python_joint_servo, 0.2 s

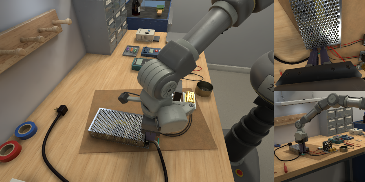R joints 21 73 19 55 -23 55 -137, 664 -147 935, 0 0 -100, -71 -70 0, 13. Torso joints 266. Camera 835 38 1360, -39 -61 -69, -84 55 -1
arm.servo_j([0.372, 1.280, 0.332, 0.952, -0.394, 0.959, -2.390])
arm.gripper.move(0.013)
torso.move(0.266)

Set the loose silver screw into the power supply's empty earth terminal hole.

arm.servo_j([0.372, 1.281, 0.332, 0.952, -0.394, 0.959, -2.390])
arm.gripper.move(0.011)
